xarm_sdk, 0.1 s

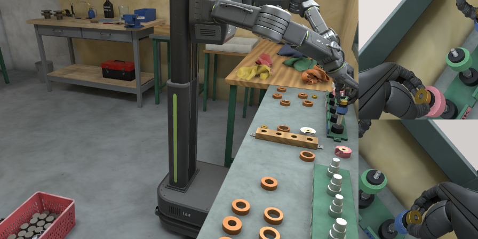R 607 -153 140, -1 -1 -100, 98 19 -2, 18, tips 12 24 104, 20 54 105, 5 55 105, -8 33 50, -18 33 45. L 607 46 138, -1 1 -100, -96 28 1, 18, tips 13 -24 104, 20 -56 106, 5 -54 104, -8 -34 50, -18 -33 45. Base. Camera 442 -1351 563, -35 83 -43, 92 39 0
right.set_servo_cartesian([606.9, -153.2, 139.7, -179.1, 0.3, 100.8])
right.set_gripper_position(195)
right.move_thumb(11.6, 23.5, 104.0)
right.move_index(20.5, 54.2, 105.2)
right.move_middle(5.3, 55.0, 105.2)
right.move_ring(-7.9, 33.4, 49.8)
right.move_little(-17.7, 33.5, 45.1)
left.set_servo_cartesian([607.0, 45.9, 137.9, 179.3, 0.3, -106.4])
left.set_gripper_position(195)
left.move_thumb(12.5, -24.4, 104.4)
left.move_index(20.2, -56.4, 105.6)
left.move_middle(4.9, -54.4, 104.4)
left.move_ring(-8.1, -33.9, 49.7)
left.move_little(-17.8, -33.3, 45.0)
base.move(0.0, 0.0, 0.0)

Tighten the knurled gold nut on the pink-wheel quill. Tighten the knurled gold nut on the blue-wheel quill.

right.set_servo_cartesian([609.2, -153.1, 140.7, -180.1, 0.3, 67.8])
right.set_gripper_position(37)
right.move_thumb(14.6, 31.5, 102.0)
right.move_index(19.4, 49.2, 104.2)
right.move_middle(5.2, 50.0, 103.1)
right.move_ring(-7.9, 34.4, 47.7)
right.move_little(-17.7, 33.5, 43.6)
left.set_servo_cartesian([608.4, 46.3, 139.2, 180.0, -0.3, -133.4])
left.set_gripper_position(44)
left.move_thumb(12.5, -30.4, 103.4)
left.move_index(19.2, -50.4, 104.6)
left.move_middle(4.9, -53.1, 104.2)
left.move_ring(-8.1, -34.9, 47.7)
left.move_little(-17.7, -34.0, 43.7)
